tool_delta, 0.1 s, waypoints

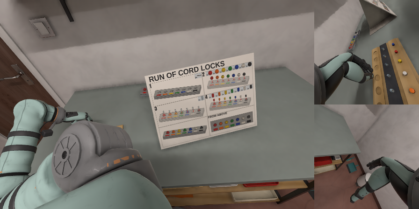R 408 239 -81, 0 100 0, 88 0 47, 81, tips 13 -10 103, 18 89 104, 3 90 105. L -368 445 365, 0 100 -1, -76 0 -65, 0, tips 13 -31 104, 20 -44 105, 5 -44 106. Base. Head 62 39. Camera 517, -9 68 73, 99 13 0

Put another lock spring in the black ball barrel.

R501501500t500500500i500500500 L503470499501499500500t500498499i500501500m500501499 B500500500 E500500
